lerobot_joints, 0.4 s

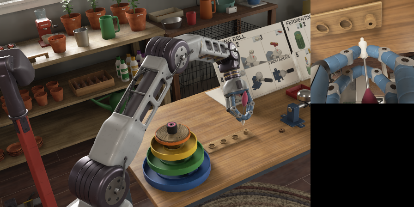R joints -2 51 65 -28 87 44, 929 -90 93, -32 -48 -82, 83 -56 1, 6, tips 18 -8 145, 18 13 146, -18 4 145, -18 -5 145. Torso joints 351. Base. Camera -135 -679 835, 63 62 -48, 65 -75 -12
{"j1.pos": -2.5, "j2.pos": 50.8, "j3.pos": 65.3, "j4.pos": -27.8, "j5.pos": 87.1, "j6.pos": 44.2, "grip.pos": 5, "thumb_x.pos": 18.3, "thumb_y.pos": -8.3, "thumb_z.pos": 145.1, "index_x.pos": 18.4, "index_y.pos": 13.4, "index_z.pos": 145.7, "middle_x.pos": -18.4, "middle_y.pos": 3.9, "middle_z.pos": 144.9, "ring_x.pos": -18.4, "ring_y.pos": -5.0, "ring_z.pos": 144.9, "t1.pos": 351.4, "forward.pos": 0.0, "left.pos": 0.0, "turn_left.pos": 0.0}

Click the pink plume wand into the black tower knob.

{"j1.pos": -5.9, "j2.pos": 33.8, "j3.pos": 87.4, "j4.pos": -26.5, "j5.pos": 84.1, "j6.pos": 49.2, "grip.pos": 0, "thumb_x.pos": 18.3, "thumb_y.pos": 21.9, "thumb_z.pos": 124.0, "index_x.pos": 18.4, "index_y.pos": -30.9, "index_z.pos": 113.1, "middle_x.pos": -18.4, "middle_y.pos": -35.9, "middle_z.pos": 110.2, "ring_x.pos": -18.4, "ring_y.pos": 36.1, "ring_z.pos": 111.0, "t1.pos": 351.4, "forward.pos": 0.0, "left.pos": 0.0, "turn_left.pos": 0.0}
